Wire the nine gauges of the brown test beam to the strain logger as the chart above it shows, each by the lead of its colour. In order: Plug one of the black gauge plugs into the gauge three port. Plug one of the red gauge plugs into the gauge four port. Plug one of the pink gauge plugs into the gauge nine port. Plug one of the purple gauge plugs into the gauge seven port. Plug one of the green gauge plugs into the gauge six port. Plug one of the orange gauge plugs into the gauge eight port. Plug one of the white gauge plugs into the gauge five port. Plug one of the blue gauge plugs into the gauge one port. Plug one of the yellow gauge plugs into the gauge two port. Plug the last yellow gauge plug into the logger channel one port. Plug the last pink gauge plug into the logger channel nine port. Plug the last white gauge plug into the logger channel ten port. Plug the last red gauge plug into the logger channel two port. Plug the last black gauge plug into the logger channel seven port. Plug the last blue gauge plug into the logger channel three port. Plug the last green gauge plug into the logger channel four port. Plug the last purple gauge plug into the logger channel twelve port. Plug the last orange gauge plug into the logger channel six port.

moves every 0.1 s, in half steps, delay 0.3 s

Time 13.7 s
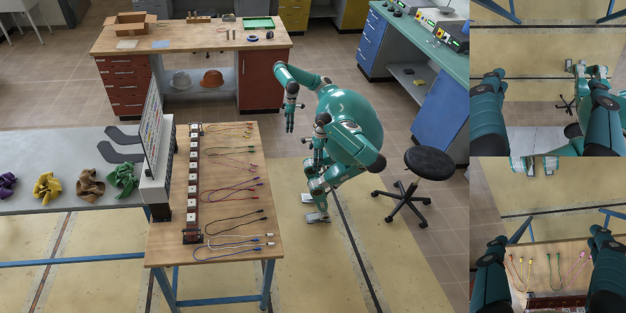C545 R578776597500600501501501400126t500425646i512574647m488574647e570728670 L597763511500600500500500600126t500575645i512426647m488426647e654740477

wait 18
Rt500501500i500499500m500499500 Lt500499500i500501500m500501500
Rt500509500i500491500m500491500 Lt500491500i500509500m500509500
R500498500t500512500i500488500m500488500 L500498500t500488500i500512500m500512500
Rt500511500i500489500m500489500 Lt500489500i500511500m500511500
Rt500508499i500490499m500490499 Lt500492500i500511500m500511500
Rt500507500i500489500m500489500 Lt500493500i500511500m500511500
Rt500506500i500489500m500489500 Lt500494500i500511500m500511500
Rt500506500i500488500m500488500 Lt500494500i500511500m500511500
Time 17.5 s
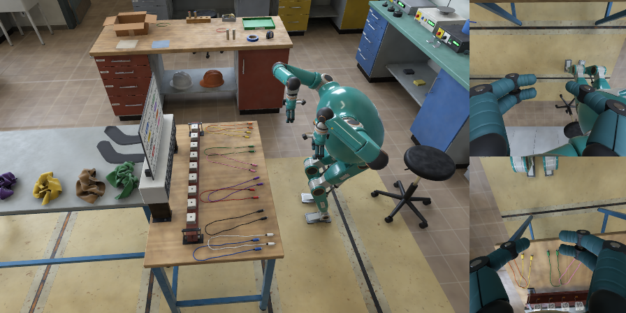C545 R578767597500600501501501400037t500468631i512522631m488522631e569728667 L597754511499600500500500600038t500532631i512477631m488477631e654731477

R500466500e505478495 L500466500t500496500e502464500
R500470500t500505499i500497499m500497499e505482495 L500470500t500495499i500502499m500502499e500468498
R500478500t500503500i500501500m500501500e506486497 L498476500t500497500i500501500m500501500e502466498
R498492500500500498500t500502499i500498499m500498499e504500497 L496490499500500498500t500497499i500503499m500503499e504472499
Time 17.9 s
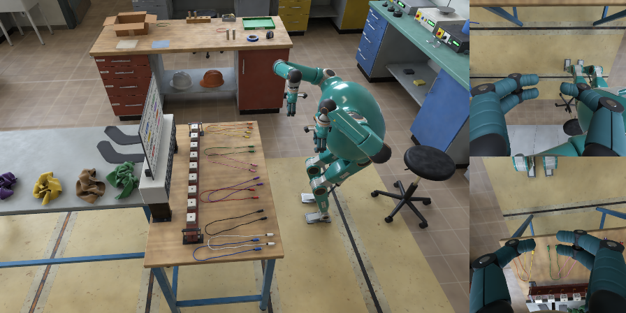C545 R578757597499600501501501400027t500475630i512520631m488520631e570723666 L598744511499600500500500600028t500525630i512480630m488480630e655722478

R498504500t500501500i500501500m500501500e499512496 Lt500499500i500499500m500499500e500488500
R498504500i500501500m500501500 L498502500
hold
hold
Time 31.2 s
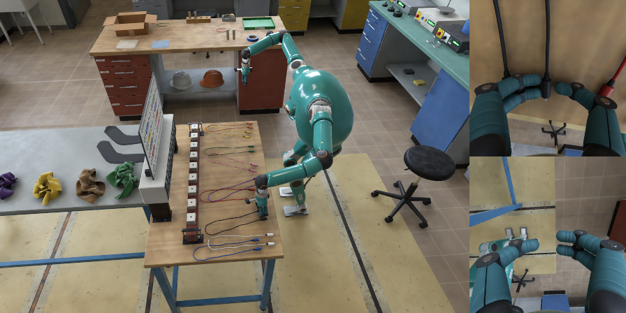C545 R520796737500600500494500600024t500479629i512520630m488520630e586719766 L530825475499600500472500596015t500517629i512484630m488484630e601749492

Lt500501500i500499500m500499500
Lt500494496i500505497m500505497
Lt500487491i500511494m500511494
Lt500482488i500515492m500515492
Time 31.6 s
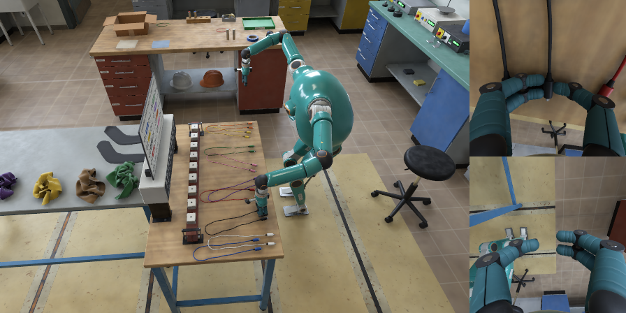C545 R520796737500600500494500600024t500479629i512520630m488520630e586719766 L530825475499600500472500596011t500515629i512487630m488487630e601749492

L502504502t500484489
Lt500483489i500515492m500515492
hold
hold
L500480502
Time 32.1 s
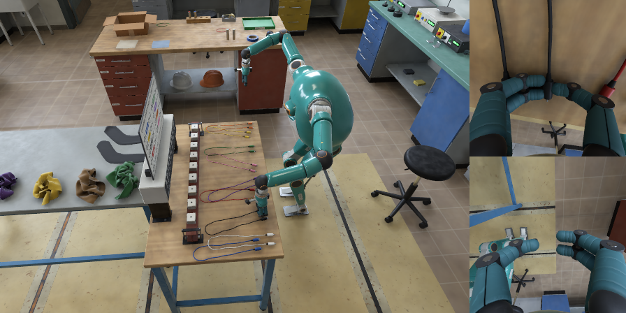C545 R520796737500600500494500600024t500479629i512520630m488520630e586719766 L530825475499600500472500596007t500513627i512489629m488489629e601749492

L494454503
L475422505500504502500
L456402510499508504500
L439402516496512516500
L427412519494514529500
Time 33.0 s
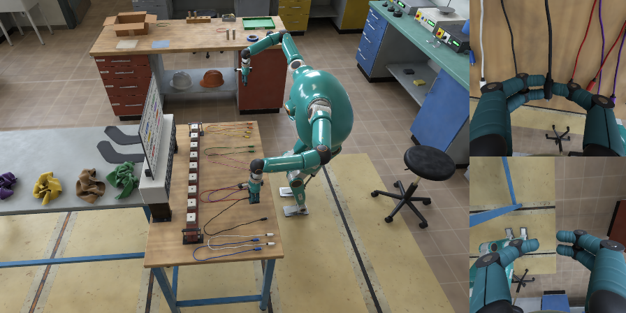C545 R520796737500600500494500600024t500479629i512520630m488520630e586719766 L514798479483599498481499598007t500513628i512489629m488489629e598740492

L402454523495516552500
L402462521496514558500
L407472520498514560500
L409480516500514561500
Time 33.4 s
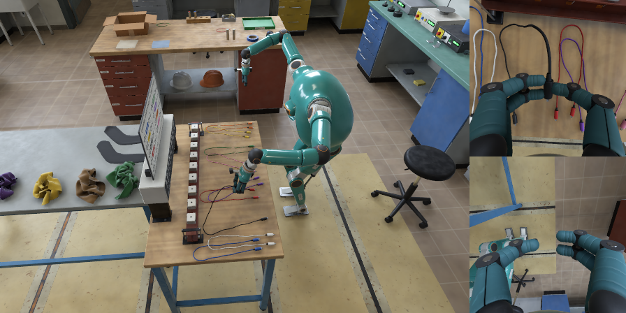C545 R520796737500600500494500600024t500479629i512520630m488520630e586719766 L493784485450586497493499600007t500513628i512489629m488489629e596744492

L414492511500512561500e484578514
L416502511502508561500e473592525
L422510508503504557500
L428516507503502553500
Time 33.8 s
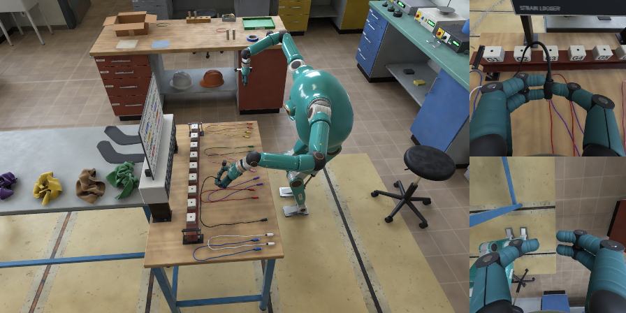C545 R520796737500600500494500600024t500479629i512520630m488520630e586719766 L471777489417556504504500600007t500513628i512489629m488489629e592759494

L433522505502500547500
L435526503501498538500e421598596
L439532506500498530500e409574607
L446538511500500518500e420532584
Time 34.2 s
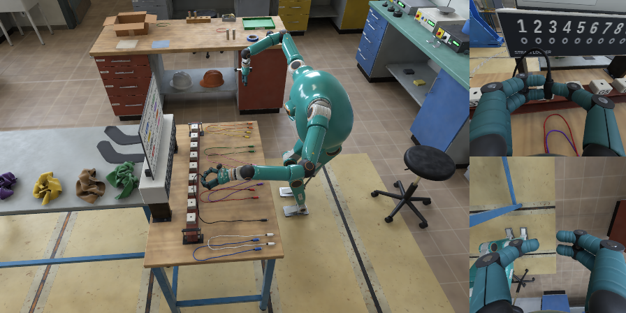C545 R520795737500600500494500600024t500479629i512520630m488520630e586719766 L454778490402518508508500600007t500513628i512489629m488489629e581780506

L460536511e443502551
L479520503
hold
L500502500
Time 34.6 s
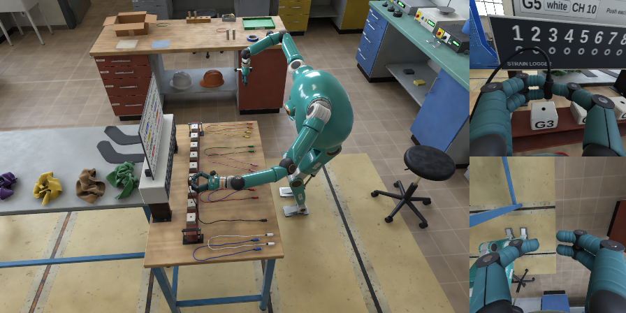C545 R520796737500600500494500600024t500479629i512520630m488520630e586719766 L442785491400499508508500600007t500513628i512489629m488489629e565789524

hold
hold
hold
L503502496
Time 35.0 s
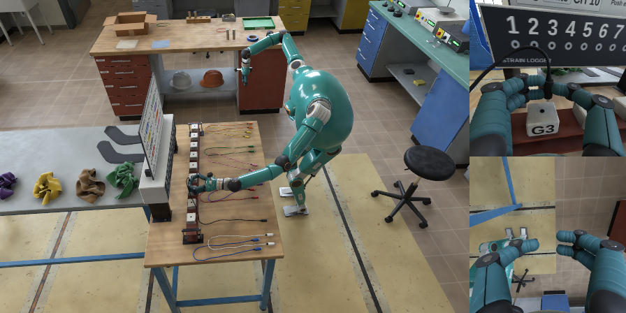C545 R520796737500600500494500600024t500479629i512520630m488520630e586719766 L440786491400499507507501600007t500513628i512489629m488489629e563789524

L505502495
L505502493
L505502493
L505504493
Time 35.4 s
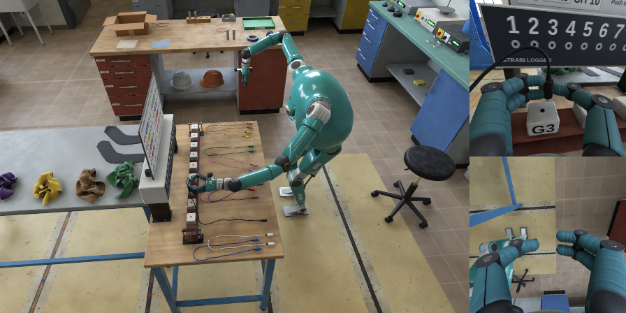C545 R520796737500600500494500600024t500479629i512520630m488520630e586719766 L440787491400499507507501600007t500513628i512489629m488489629e564789524

L505504495500500498500
L504508497
L502512498
L500514500
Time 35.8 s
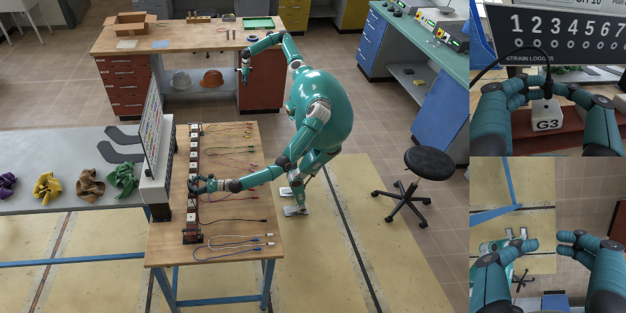C545 R520796737500600500494500600024t500479629i512520630m488520630e586719766 L442787489400500507507501600007t500513628i512489629m488489629e564789524

L498512502
L500516502
L500518500
Lt500484490i500515491m500515491
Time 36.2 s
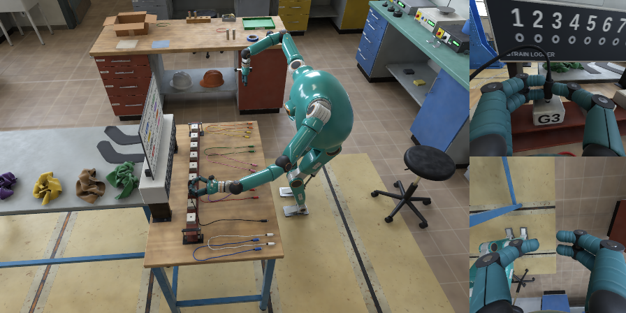C545 R520796737500600500494500600024t500479629i512520630m488520630e586719766 L442790489400500507507501600007t500513628i512489629m488489629e564789524

hold
L500512500
hold
hold
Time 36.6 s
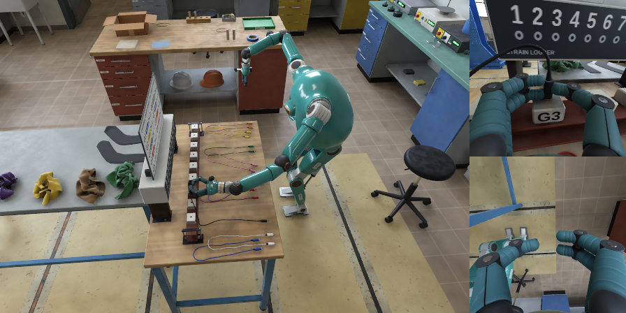C545 R520796737500600500494500600024t500479629i512520630m488520630e586719766 L442791489400499507507501600007t500513628i512489629m488489629e563789525

L500516500
L500522498
L500526498
L500528500
L500530500
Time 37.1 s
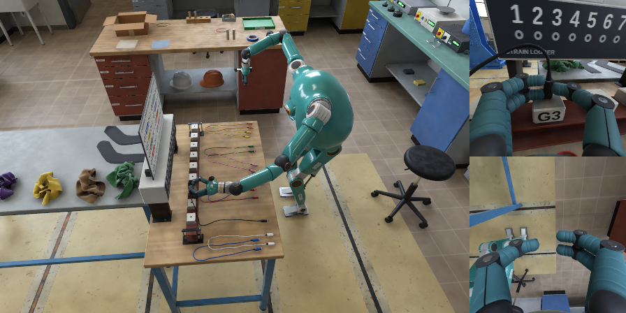C545 R520796737500600500494500600024t500479629i512520630m488520630e586719766 L442791489400499507507501600007t500513628i512489629m488489629e563789525

L500528500
L500530500498500498500
L500532500492500499500t500483489i500515492m500515492
L502532502488500498500
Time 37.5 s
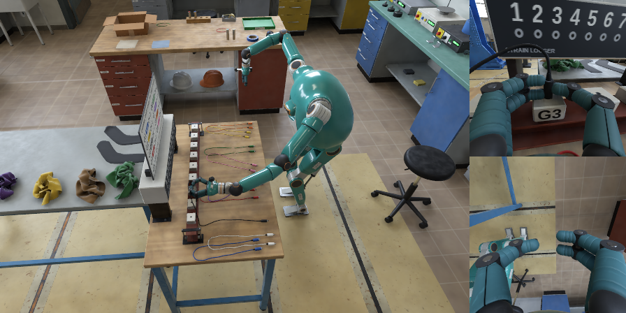C545 R520796738500600500494500600024t500479629i512520630m488520630e586719766 L442792489400499507507501600007t500513628i512489629m488489629e562789526

L502534502486500498500
L500534502490500497500
L500534502496500497500
L500536500
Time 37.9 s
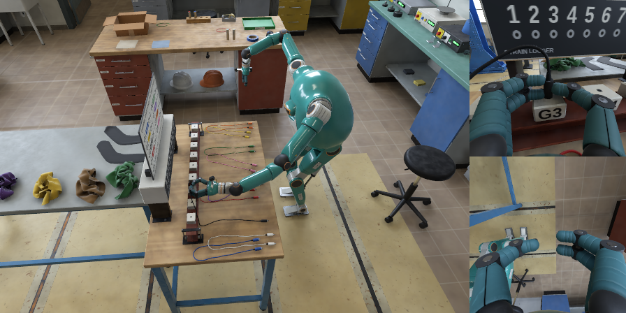C545 R520796738500600500494500600024t500479629i512520630m488520630e586719766 L442792489400498507507510599007t500513628i512489630m488490629e562789526

hold
hold
hold
hold
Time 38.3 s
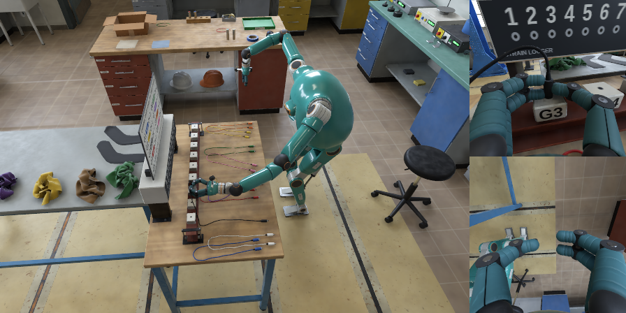C545 R520796738500600500494500600024t500479629i512520630m488520630e586719766 L442792489400498507507512599007t500513628i512488630m488490629e562789526

hold
L500504500t500491495i500508496m500508496
L501502504t500501500i500501500m500501500
Lt500501500i500499500m500499500
Lt500502500i500498500m500498500
Lt500503499i500497499m500497499
L499504504t500506500i500494500m500493500
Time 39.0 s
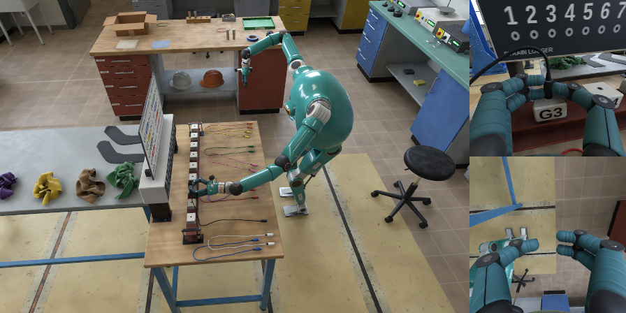C545 R520796737500600500494500600024t500479629i512520630m488520630e586719766 L442792489400500507507511599009t500515629i512488630m488489630e564790525

Li500493500m500492500
Lt500503501i500494500m500492500
Li500497500m500494501
L504502497i500500501m500496501
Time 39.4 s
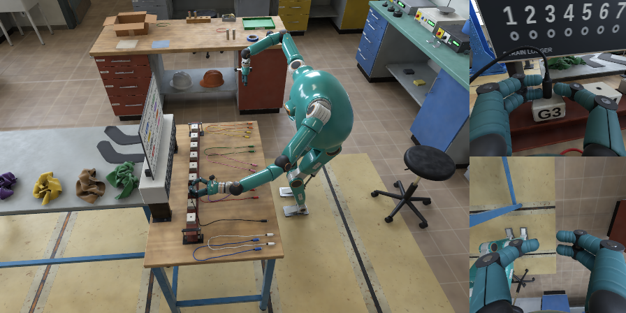C545 R520795737500600500494500600024t500479629i512520630m488520630e586719766 L442792490400499507507512599016t500518628i512484630m488485630e564790526

L531500496i500501501
L561496494i500501500
L593492496500500498500
L611488499499500492500m500502500e637524444
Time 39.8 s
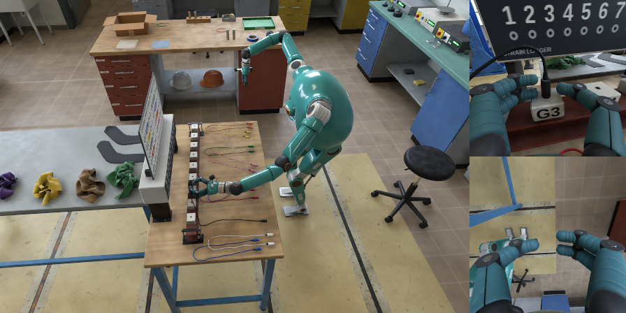C545 R520795737500600500494500600024t500479629i512520630m488520630e586719766 L443792490400499507507512599025t500521629i512479631m488477631e567793525

L602488504500500482500m500503500e634474415
L583488511502500472500e613434410
L573490516501502464500e581438436
L574488518500502454500e560448458
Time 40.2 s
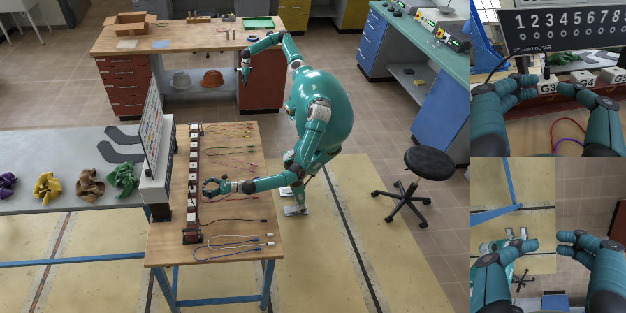C545 R520795737500600500494500600024t500479629i512520630m488520630e586719766 L464791490400505506507512599025t500521629i512480631m488477631e594796511

L578490520501498444500
L578490520500496437500
L574498520501496436500
L570502521501496436500
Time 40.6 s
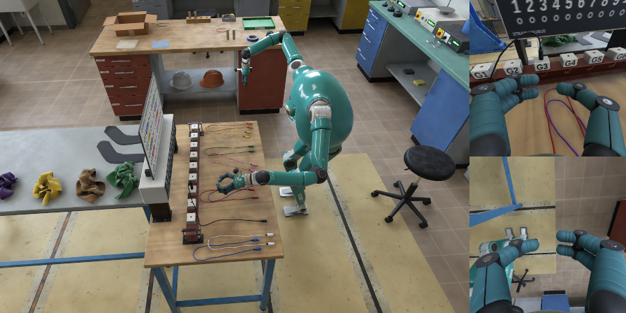C545 R520796737500600500494500600024t500479629i512520630m488520630e586719766 L481789494407535507511509599024t500521629i512480631m488480631e609781499

L570508521501496436500
L570514523501494436500
L571518526501494434500
L573528526501494434500
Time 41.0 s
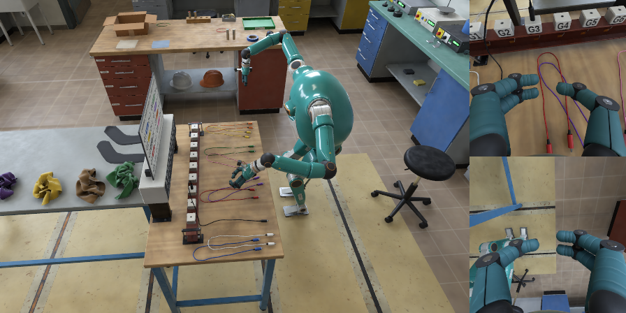C545 R520795737500600500494500600024t500479629i512520630m488520630e586719766 L496790498429570504511505599024t500521629i512480631m488480631e610766493

L573538524501494436500
L568550521501494448500
L558562520501494462500
L541564513501496478500
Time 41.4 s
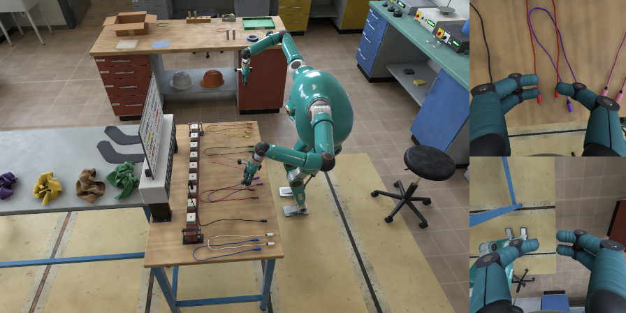C545 R520796737500600500494500600024t500479629i512520630m488520630e586719766 L515797504476597500507502600024t500521629i512480631m488480631e601749491

L519556507501498492500
L508538503
L502514502
hold
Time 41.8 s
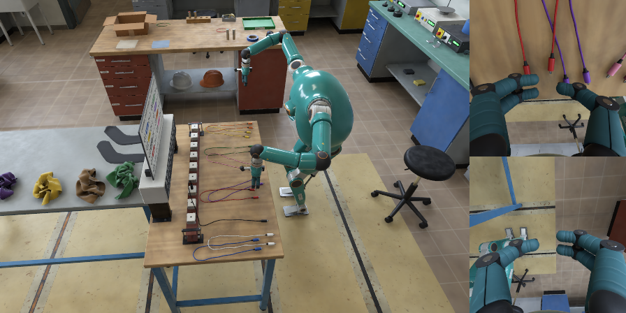C545 R520796737500600500494500600024t500479629i512520630m488520630e586719766 L527810507500600500503500600024t500521629i512480631m488480631e600753492

L500500500
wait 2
L488516502
L479534505500502500500
L481552506500504500500
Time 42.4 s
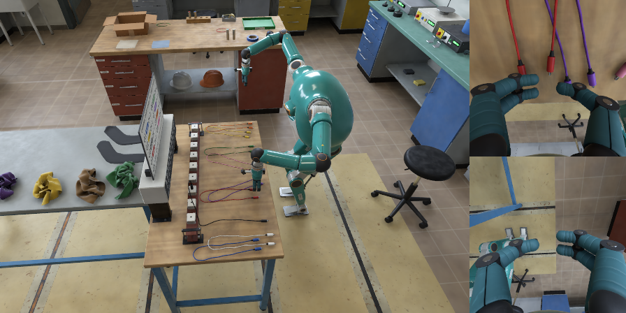C545 R520796737500600500494500600024t500479629i512520630m488520630e586719766 L527813508500600500503500600024t500521629i512480631m488480631e600754492

L485560504500506502500
L489540505
L489514505
L489502507
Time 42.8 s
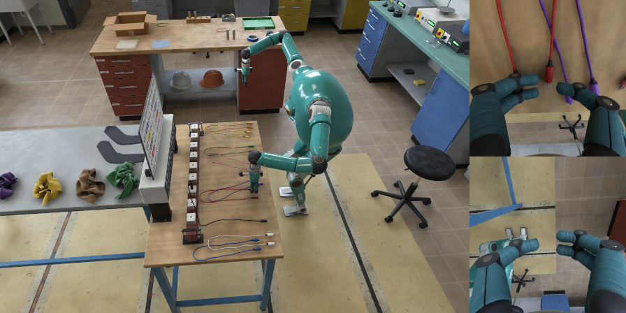C545 R520796737500600500494500600024t500479629i512520630m488520630e586719766 L524822509501600500505500600024t500521629i512480631m488480631e596762494

L489502507t500501501
hold
hold
L502500498
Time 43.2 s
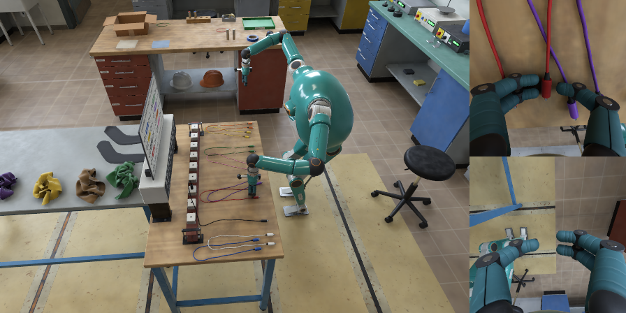C545 R520796737500600500494500600024t500479629i512520630m488520630e586719766 L521825510500600500506500600023t500520629i512480630m488480631e594764495

L504500497t500501501
L504504499
L502506498
hold
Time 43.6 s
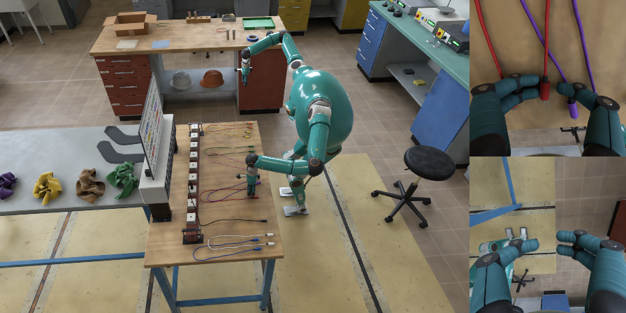C545 R520796737500600500494500600024t500479629i512520630m488520630e586719766 L521825510500600500506500600024t500521629i512480630m488480631e594763495

hold
hold
hold
hold
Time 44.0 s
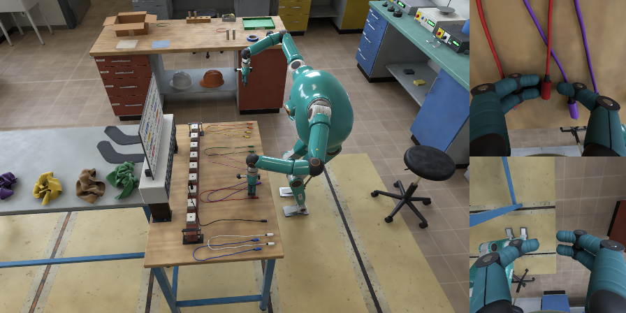C545 R520796737500600500494500600024t500479629i512520630m488520630e586719766 L521825510499600500506500600024t500521629i512480630m488480630e595763495

Lt500495500i500505500m500505500
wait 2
Lt500496500i500505500m500505500
Li500505500m500505500
Lt500497500
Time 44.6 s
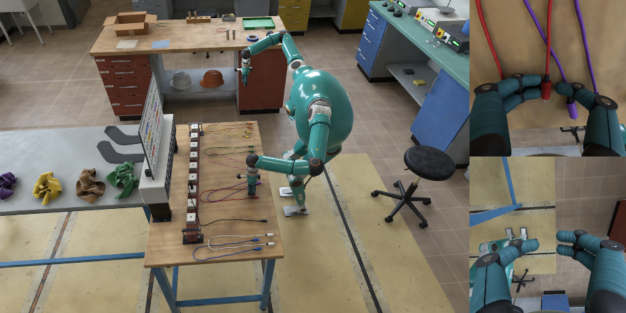C545 R520796737500600500494500600024t500479629i512520630m488520630e586719766 L521825510500600500506500600017t500518629i512484630m488484630e595764495

Lt500496500i500505500m500505500
Lt500497498i500502499m500502499
Lt500489494i500509496m500509496
Lt500482488i500515491m500514491
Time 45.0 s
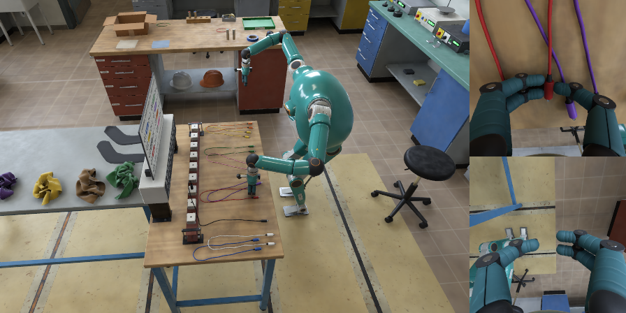C545 R520796737500600500494500600024t500479629i512520630m488520630e586719766 L521825510499600500506500600011t500516630i512488631m488488630e595763495

Lt500480487i500516490m500516490
hold
Li500516491
Lm500516491
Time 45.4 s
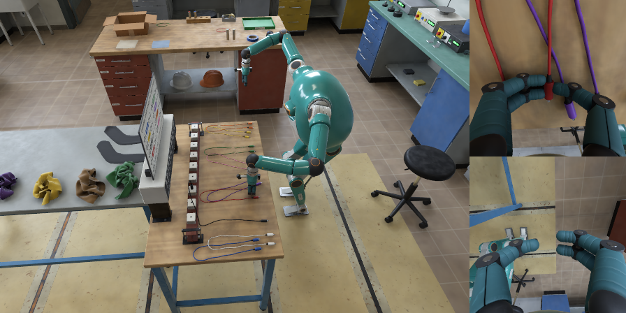C545 R520796737500600500494500600024t500479629i512520630m488520630e586719766 L521825509500600500506500600007t500514628i512490630m488490630e595764495

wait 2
L498480500
L494454501
L477420505500502500500t500482488m500515491
L462400511501504504500t500485491i500513493m500512493
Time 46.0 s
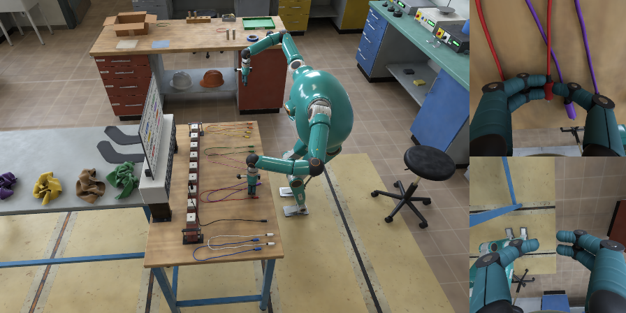C545 R520796737500600500494500600024t500479629i512520630m488520630e586719766 L521825510500600500506500600006t500514628i512490630m488490630e595763495

L444398515502506518500t500486492i500512494m500512494
L433408517502508533500
L425418520505510541500
L416426523506510545500
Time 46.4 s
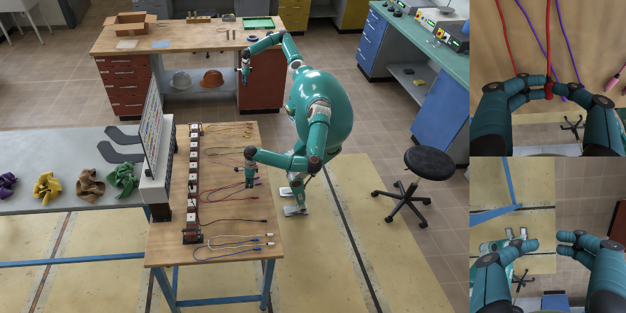C545 R520796737500600500494500600024t500479629i512520630m488520630e586719766 L515806511496600501508500600007t500514629i512490630m488490630e589757495

L408436524505510551500t500485490i500513492m500513492e489506505
L406444522507510553500
L409452520508508558500t500483489i500515491m500514491
L411464518510508560500t500482487i500516490m500516490
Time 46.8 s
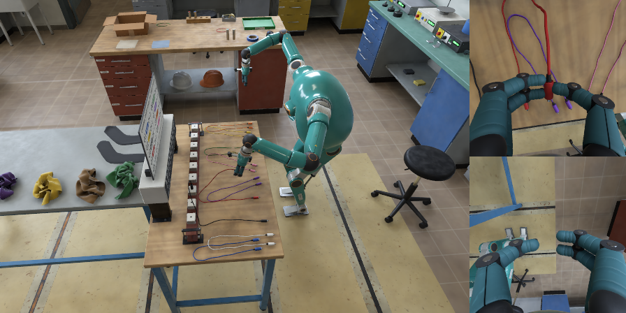C545 R520796737500600500494500600024t500479629i512520630m488520630e586719766 L497789516465594505515500599007t500514629i512489631m488490630e586756496

L415478517510510560500t500481487i500517490
L420490513510508560500
L420504513512506562500
L420516510512504560500
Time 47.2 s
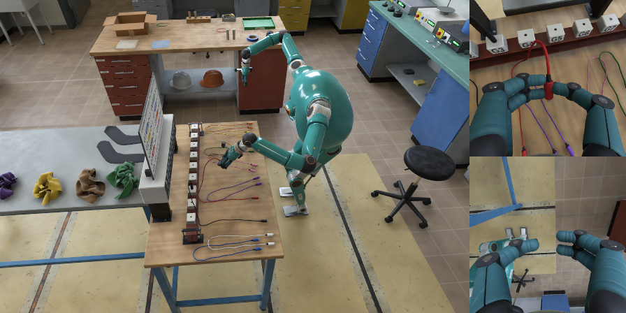C545 R520796737500600500494500600024t500479629i512520630m488520630e586719766 L476778521430570515522502597006t500514629i512490630m488490630e585766499

L431522503511502554500
L440524498510500548500
L443526488507498541500
L443526470504498531500
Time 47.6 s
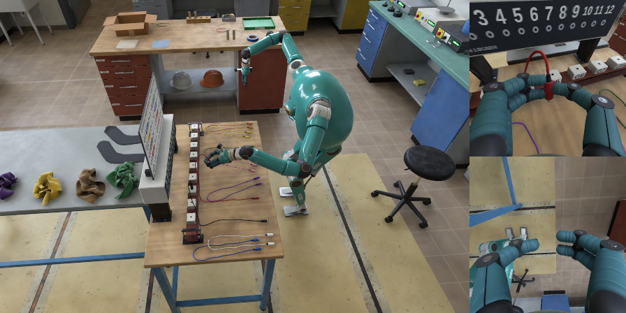C545 R520796737500600500494500600024t500479629i512520630m488520630e586719766 L458778524408532523526504597006t500513629i512490630m488490630e582784508

L448526455503498521500t500483489i500515491m500515492e438536572
L460524452502500512500t500485490i500514492m500513492e441520563
L475522458t500483489i500515491m500515492e458496531
L490508468t500485490i500513492m500513492e479488509
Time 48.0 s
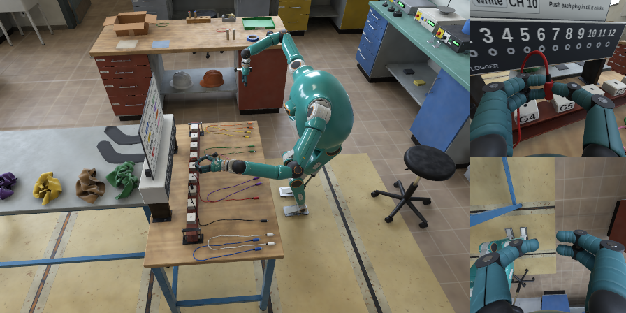C545 R520796737500600500494500600024t500479629i512520630m488520630e586719766 L445782518403504524524505597006t500513629i512490630m488490630e572793521

Lt500486491i500512493m500512493
hold
hold
hold
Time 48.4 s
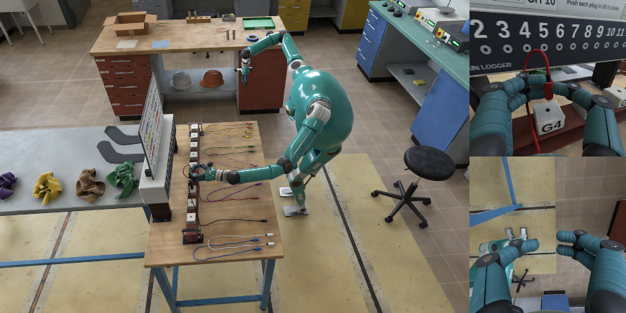C545 R520795737500600500494500600024t500479629i512520630m488520630e586719766 L440785510403500524524505597007t500514629i512490630m488490630e566792525

L500508500498500500500
L500514502496500499500
L500516502
L500516500
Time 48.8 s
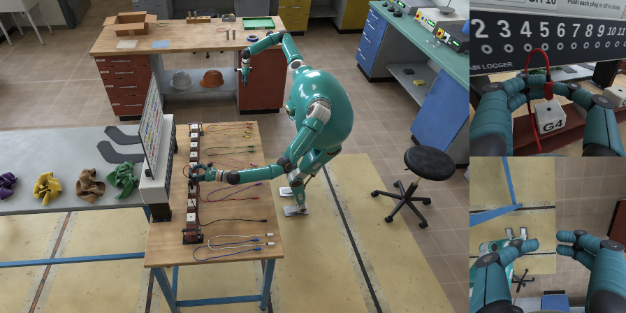C545 R520796737500600500494500600024t500479629i512520630m488520630e586719766 L440785510403500524524506597007t500514629i512490630m488490630e566792525

L500514500
L500514500
L500514500
L500516500t500485491i500514493m500513493
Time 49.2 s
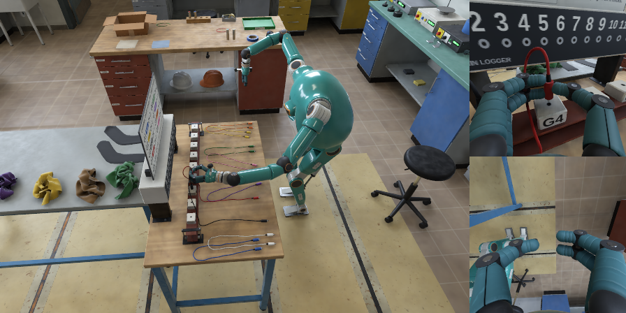C545 R520796737500600500494500600024t500479629i512520630m488520630e586719766 L440789511403501524524507597007t500514629i512490630m488490630e566793526

L500516500t500483489i500515491m500514492
Lt500481487i500517490m500516490
Li500518489m500517490
hold
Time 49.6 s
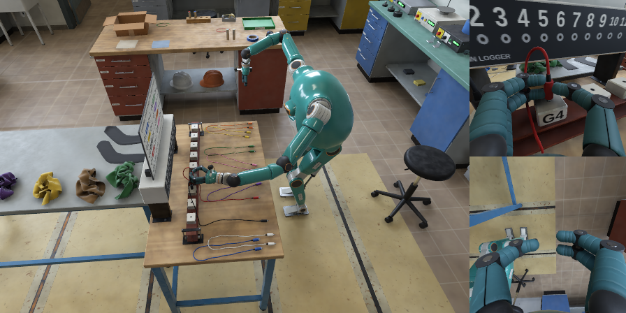C545 R520796737500600500494500600024t500479629i512520630m488520630e586719766 L440790511403500524523507597007t500514629i512489631m488490630e566793527

hold
L500516500
L500522500
L500528500502500498500
L500528498
L500530500
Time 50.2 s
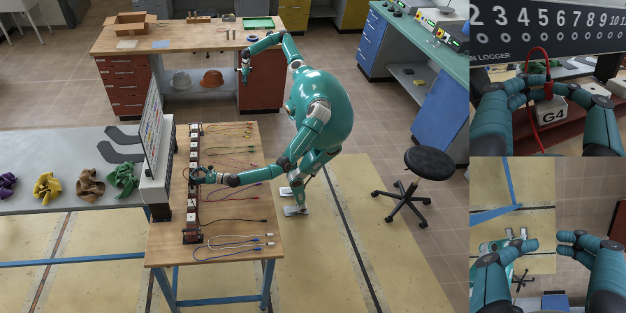C545 R520796737500600500494500600024t500479629i512520630m488520630e586719766 L440791511403500524523507597006t500514629i512490631m488490630e565793527

L500524500498500498500
L500528500
L500530500498500498500
L500532500
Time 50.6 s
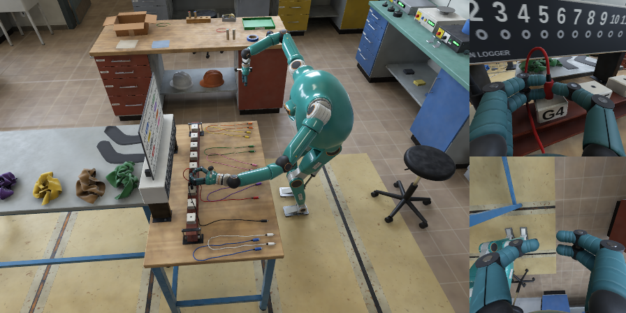C545 R520796737500600500494500600024t500479629i512520630m488520630e586719766 L440792510403500524523507597006t500514629i512490631m488490630e565794528

L498534500
hold
L500536500
hold
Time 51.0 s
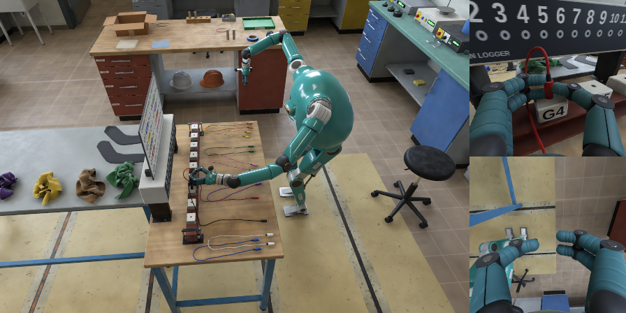C545 R520796738500600500494500600024t500479629i512520630m488520630e586719766 L440792510403499523523508597006t500514629i512489631m488491630e565794528

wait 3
L498504500t500483488i500515491m500514491
L500502502t500492495i500506496m500505496
Lt500503500i500495499m500494499
Lt500508501i500491500m500490500
L500504502t500508501i500490500m500489500
